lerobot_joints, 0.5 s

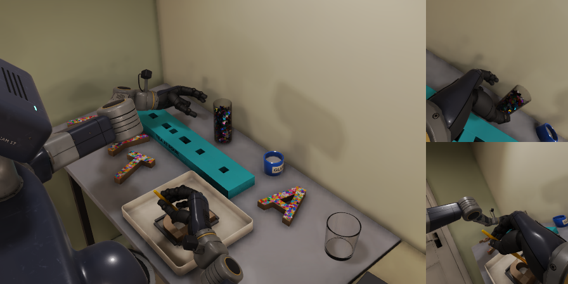R joints 62 53 -111 111 2 19 106, 370 57 159, -22 96 -16, 82 28 50, 4, tips 16 35 125, 21 55 126, 4 54 124, -13 52 122, -28 50 109. L joints 8 86 114 47 -25 -68 -29, 734 361 118, 49 -79 -38, -85 -52 0, 84, tips 15 2 124, 24 -96 126, 6 -96 125, -10 -40 66, -21 -39 59. Torso joints 462. Base. Camera -89 -632 926, 53 60 -59, 73 -68 -2
{"right_j1.pos": 61.6, "right_j2.pos": 53.2, "right_j3.pos": -111.0, "right_j4.pos": 110.6, "right_j5.pos": 2.1, "right_j6.pos": 19.3, "right_j7.pos": 106.5, "right_grip.pos": 4, "right_thumb_x.pos": 15.8, "right_thumb_y.pos": 35.3, "right_thumb_z.pos": 124.7, "right_index_x.pos": 21.1, "right_index_y.pos": 54.5, "right_index_z.pos": 125.6, "right_middle_x.pos": 3.8, "right_middle_y.pos": 53.7, "right_middle_z.pos": 124.5, "right_ring_x.pos": -12.6, "right_ring_y.pos": 52.1, "right_ring_z.pos": 121.8, "right_little_x.pos": -27.7, "right_little_y.pos": 50.0, "right_little_z.pos": 108.7, "left_j1.pos": 7.7, "left_j2.pos": 86.2, "left_j3.pos": 113.9, "left_j4.pos": 47.4, "left_j5.pos": -25.1, "left_j6.pos": -68.3, "left_j7.pos": -28.9, "left_grip.pos": 87, "left_thumb_x.pos": 15.3, "left_thumb_y.pos": 2.4, "left_thumb_z.pos": 124.2, "left_index_x.pos": 23.8, "left_index_y.pos": -96.3, "left_index_z.pos": 125.6, "left_middle_x.pos": 5.8, "left_middle_y.pos": -96.5, "left_middle_z.pos": 125.2, "left_ring_x.pos": -10.2, "left_ring_y.pos": -39.8, "left_ring_z.pos": 66.0, "left_little_x.pos": -21.1, "left_little_y.pos": -39.5, "left_little_z.pos": 59.2, "t1.pos": 461.8, "forward.pos": 0.0, "left.pos": 0.0, "turn_left.pos": 0.0}

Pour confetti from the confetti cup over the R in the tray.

{"right_j1.pos": 67.4, "right_j2.pos": 51.3, "right_j3.pos": -117.4, "right_j4.pos": 116.7, "right_j5.pos": 0.8, "right_j6.pos": 16.8, "right_j7.pos": 103.3, "right_grip.pos": 0, "right_thumb_x.pos": 17.5, "right_thumb_y.pos": 52.7, "right_thumb_z.pos": 118.7, "right_index_x.pos": 20.0, "right_index_y.pos": 45.4, "right_index_z.pos": 122.9, "right_middle_x.pos": 4.5, "right_middle_y.pos": 48.6, "right_middle_z.pos": 122.7, "right_ring_x.pos": -12.1, "right_ring_y.pos": 48.9, "right_ring_z.pos": 120.5, "right_little_x.pos": -27.6, "right_little_y.pos": 50.1, "right_little_z.pos": 108.7, "left_j1.pos": 7.7, "left_j2.pos": 86.2, "left_j3.pos": 113.9, "left_j4.pos": 47.4, "left_j5.pos": -25.1, "left_j6.pos": -68.3, "left_j7.pos": -28.9, "left_grip.pos": 87, "left_thumb_x.pos": 15.3, "left_thumb_y.pos": 2.6, "left_thumb_z.pos": 124.1, "left_index_x.pos": 23.8, "left_index_y.pos": -95.7, "left_index_z.pos": 125.7, "left_middle_x.pos": 5.9, "left_middle_y.pos": -96.5, "left_middle_z.pos": 125.3, "left_ring_x.pos": -10.3, "left_ring_y.pos": -39.9, "left_ring_z.pos": 65.8, "left_little_x.pos": -20.8, "left_little_y.pos": -39.5, "left_little_z.pos": 59.1, "t1.pos": 461.8, "forward.pos": -0.2, "left.pos": 0.3, "turn_left.pos": 0.0}
